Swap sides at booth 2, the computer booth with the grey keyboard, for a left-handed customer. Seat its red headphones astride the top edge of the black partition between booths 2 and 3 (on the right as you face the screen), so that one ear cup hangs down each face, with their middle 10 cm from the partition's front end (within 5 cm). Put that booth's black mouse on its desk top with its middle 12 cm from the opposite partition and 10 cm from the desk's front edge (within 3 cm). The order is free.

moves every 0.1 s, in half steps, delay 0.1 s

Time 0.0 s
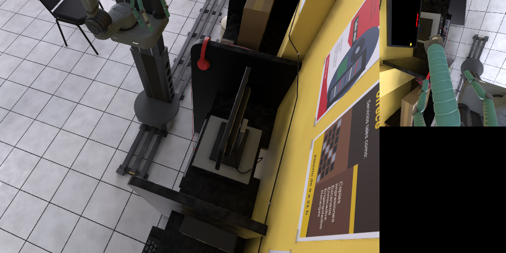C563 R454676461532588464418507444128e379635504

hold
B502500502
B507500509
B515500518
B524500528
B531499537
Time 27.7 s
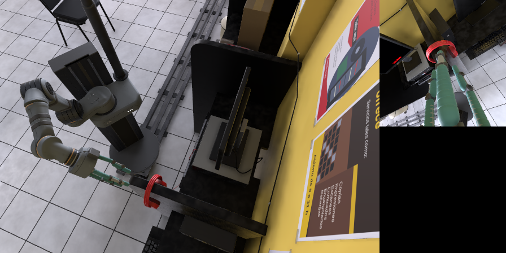C563 R425729313571568482476499403066e349679380

R546462594526494501500
R559468585530502499500
R571478565530512495500
R577488543527520493500
R577498522523524490500
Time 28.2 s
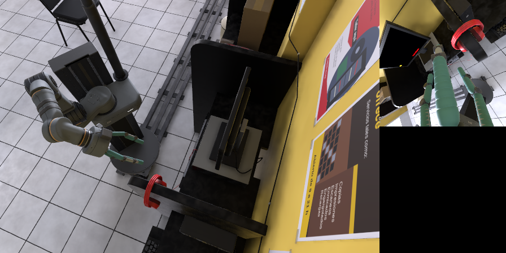C563 R441722333572569495471524407091e354678383

R573506505519528490500
R568510493517530488500
R567512487515532488500
R565514483513532489500
R564516481513534489500
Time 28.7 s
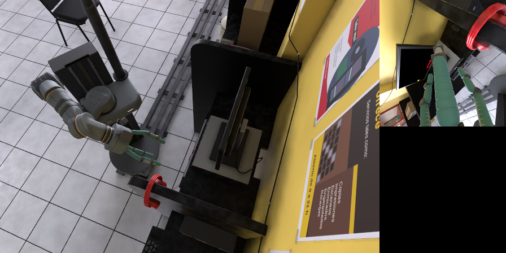C563 R460724331576563486451542424091e361678382

R564518479513534489500
R564522477513532489500
R562526478515532488500e543508484
R562530476515534488500e547510483
R562536476513532489500
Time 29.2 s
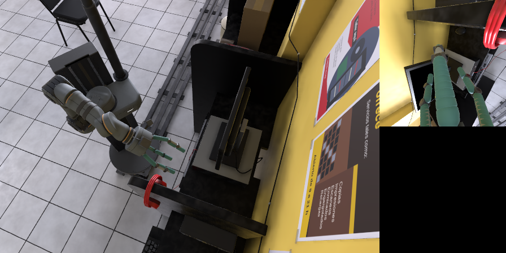C563 R477730326576559471436557449091e373679379

R564544477515530486500
R564556475515532486500
R560566474515532486500
R560574474517528486500
R554584472517526486500
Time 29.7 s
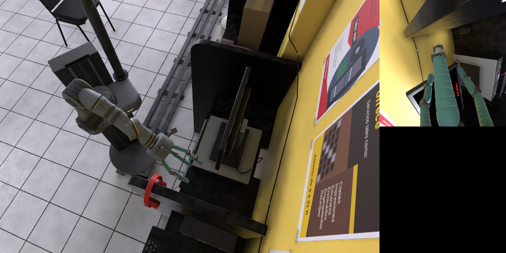C563 R495746320573555460434571477091e394681375

R545594469515524486500
R539600470513522487500
R533602473513518487500
R528604475513514487500
R526604475511512487500
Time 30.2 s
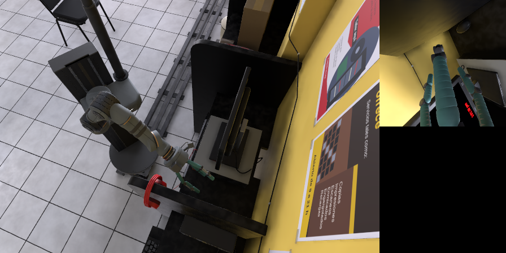C563 R506772313573552455441581499091e414693366

R526606475511512487500
R528604477513512489500
R526604475513512489500
R526604475511512487500
R526604475511512487500
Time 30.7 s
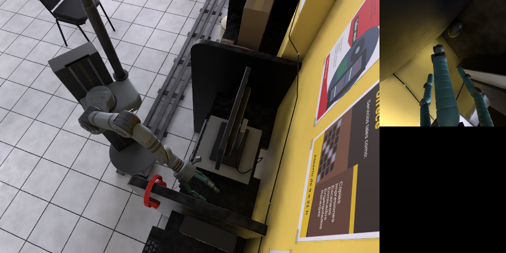C563 R514799307574548453452587514091e430716358

R526600477511512489500
R522590478511512491500
R514568482507508493500
R507548487504506496500
R501524492502504496500
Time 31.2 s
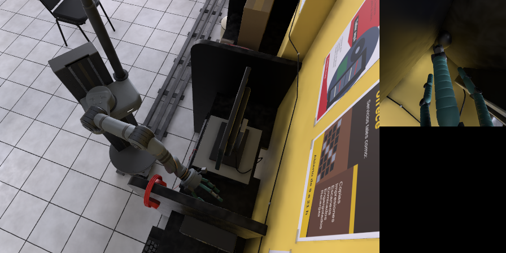C563 R520820303573547451461588525091e438736355

hold
hold
hold
R515502488
R530504477
R545506467
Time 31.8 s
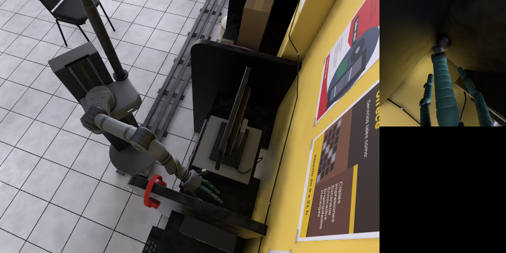C563 R522821301574546450462589526091e439740354

R551506463
R551508465
R547510467
R534514476
R521518486500500500500
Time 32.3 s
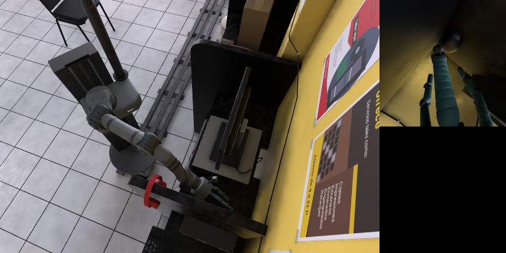C563 R535823292574546450462589526091e445750352

R512516499500498500500
R509510511500496502500
R511504525502492502500
R511502533502490502500
R510502535502488504500
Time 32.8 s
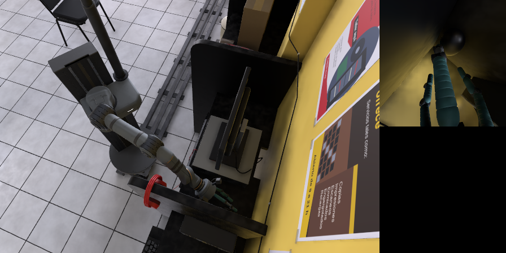C563 R539826294575547454460588525091e445753352

R510502537502488504500
R507502533502490502500
R507502531502490502500
R504502520
R503502506
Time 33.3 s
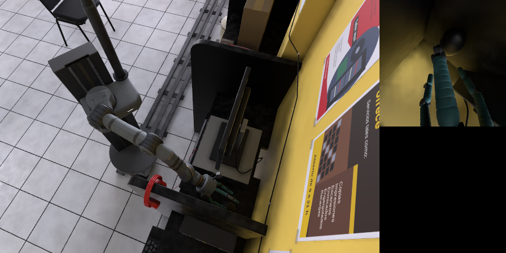C563 R541826303578550462455587522091e445751354

hold
hold
R493500489
R484502478
R479504470
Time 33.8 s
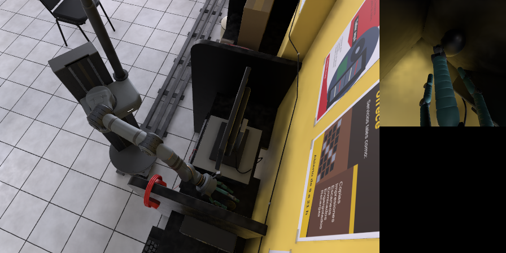C563 R540827302578550462455586522091e444751352

R481508474
R488516483
R495524492
R500524498
R500522500500500500460
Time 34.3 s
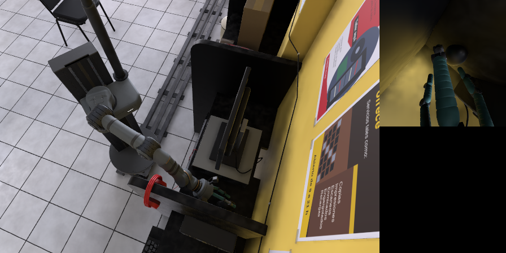C563 R536831297578550462455586522091e442756350

R502512500500500500460
R504504498500500500460
R504500498500500500460
R502500500500500500460
R500500500498500500460
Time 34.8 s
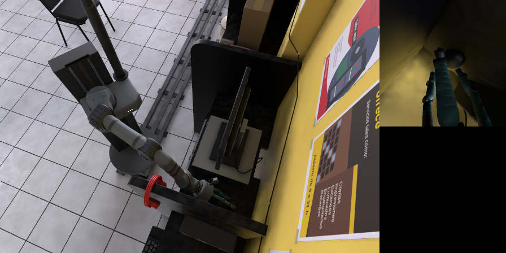C563 R537833297578550462455586522068e443758350

R500500500498500500460
R500500500500500500460
R500500500500500500460
hold
hold
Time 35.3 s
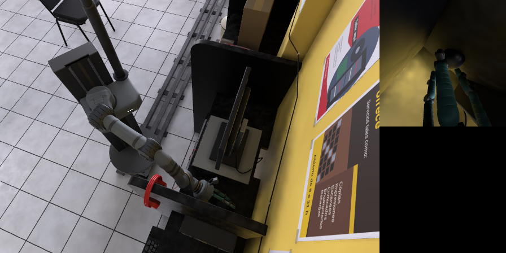C563 R537833297578550462455587522067e443758350

hold
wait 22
R494480505
R485462510
R462450518
R441452528
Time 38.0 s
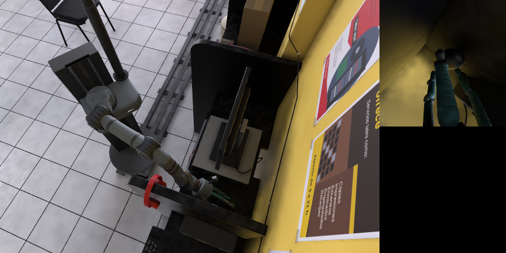C563 R533827299578550462455587521066e440749350

R425454538
R418456546
R423454556
R434448563
R447444572
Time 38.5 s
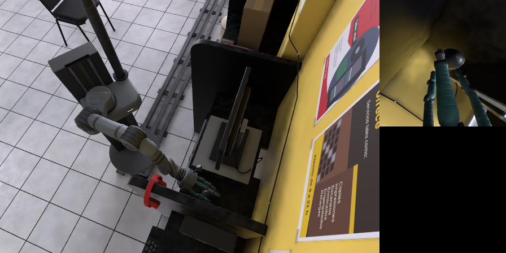C563 R513814312578550462455587521066e428728356

R457442577
R468448586502498502500
R479456593502496502500
R494468599500496504500
R506478604500496504500
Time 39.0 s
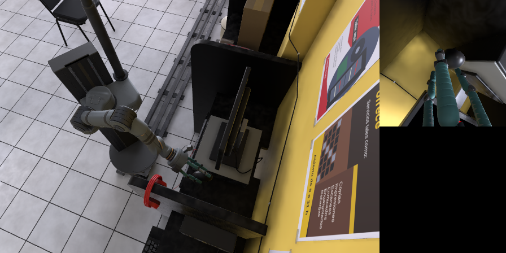C563 R506801336578551464454586521066e422711370

R515486609502494504500
R517490609502494504500
R521492606502494504500
R527494604502494504500
R531496603500494504500
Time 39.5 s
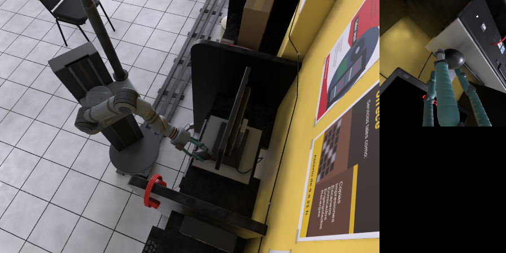C563 R511798365578555469449584521066e426706388

R535498603500492504500
R537498603500492504500
R536500599502494504500
R536500599502494502500
R536500599500494502500
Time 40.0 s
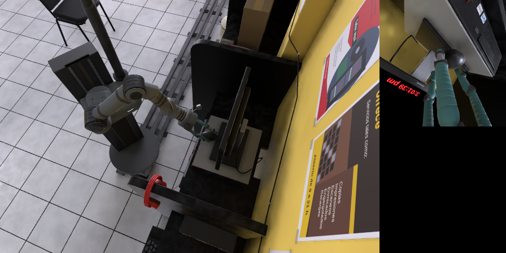C563 R520798392578558474445582518066e434705403

R536500601500494502500
R536500601500496502500
R534504601500500500500
R534506601498504496500
R532508601497506494500
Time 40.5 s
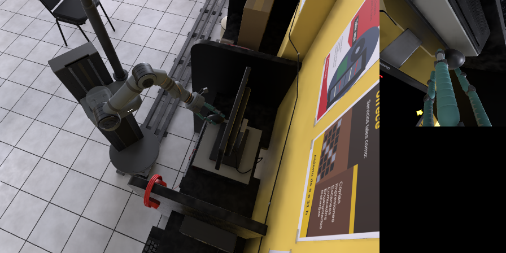C563 R530799419577558475445581518066e443709422

R532510599497510492500
R534518595497512490500
R535530591495512488500
R538550579497508490500
R540566562497506492500
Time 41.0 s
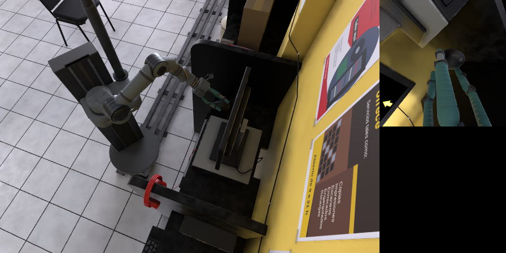C563 R540807445578552465452586520066e453723447

R540576538
R534576523
R527562509
R519540506
R508520501
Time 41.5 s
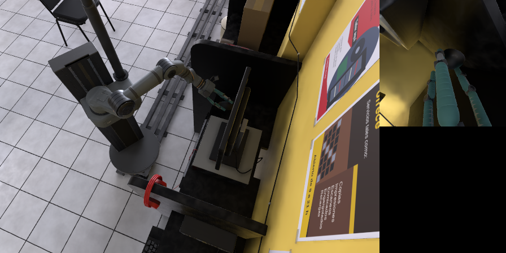C563 R548824451579550464454587520066e460742455

R502506500
hold
hold
hold
hold
hold
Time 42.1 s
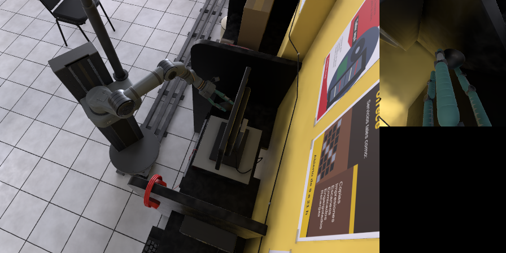C563 R548825451579550464454587520066e460743455

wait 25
R502512500
R504524502
R506530501
R506528501
R502524500
R500518500
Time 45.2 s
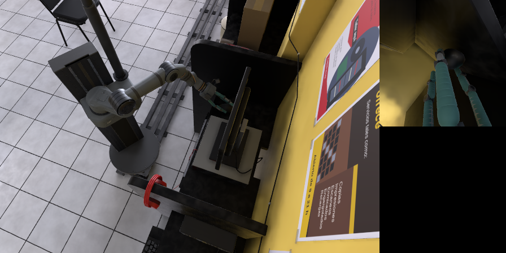C563 R550831451579550464454587520066e462749456

R500510500
hold
hold
hold
hold
R500500500
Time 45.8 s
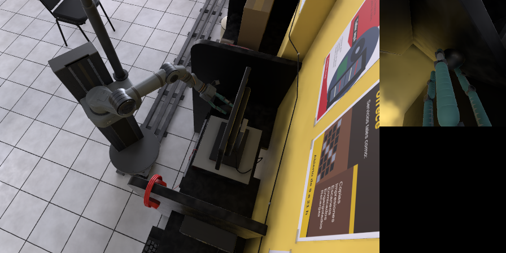C563 R550833451579550464454587520066e462750456

hold
hold
R500500500500502500517
hold
hold
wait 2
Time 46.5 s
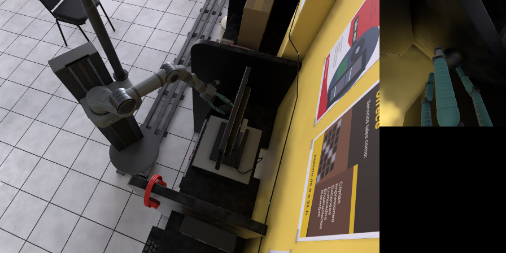C563 R550833451579550464455587521084e462751456

hold
R494494503
R486482505
R477466510
R469456513
R462446518500500500500
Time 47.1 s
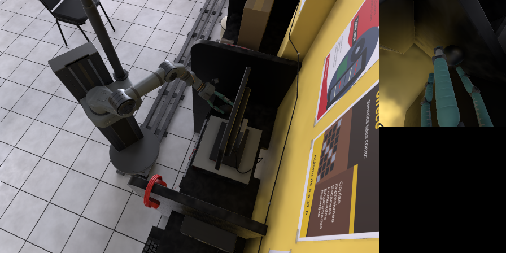C563 R546828453579550464454587521084e459744457

R456440521
R450434521500500500540
R444432520500502500540
R443436516498502500540
R445442514498502500537
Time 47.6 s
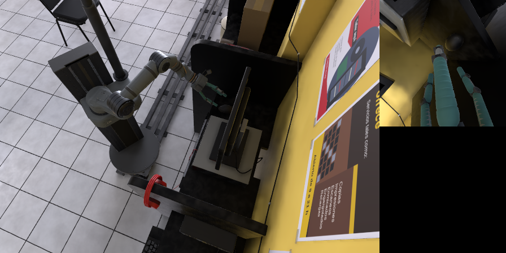C563 R533811459579550465454587521095e448726459

R453454509
R466468505
R480480504
hold
hold
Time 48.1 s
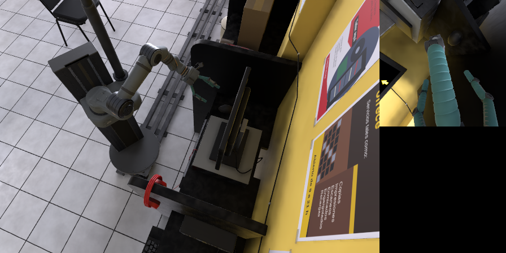C563 R523802461579550465454587521128e443718459

hold
hold
hold
hold
hold
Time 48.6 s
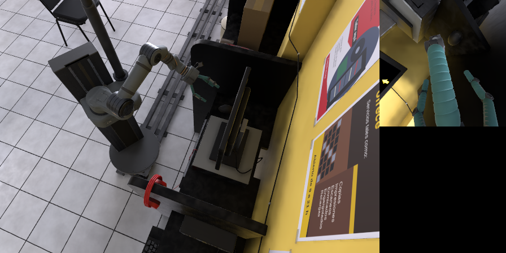C563 R523802461579550464455587521128e443718459

hold
hold
hold
hold
hold
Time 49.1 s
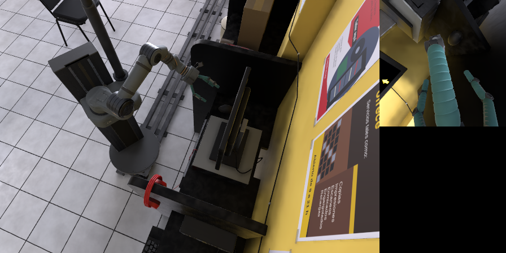C563 R523802461579550464455587521128e443718459

done
